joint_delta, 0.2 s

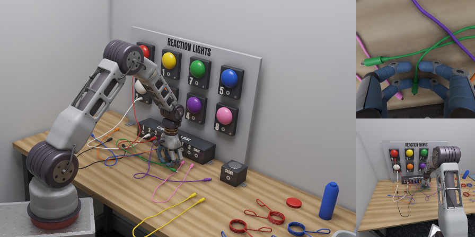R joints 56 38 103 0 39 -83, 630 -465 -2, 0 -1 -100, 89 47 0, 11, tips 18 -14 131, 18 13 131, -18 12 131, -18 -14 131. Torso joints 301. Base. Camera -925 -73 893, 89 -24 -39, -23 -97 8

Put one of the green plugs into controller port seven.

R500502500500499500493t500503500i500495500m500500500r500499500
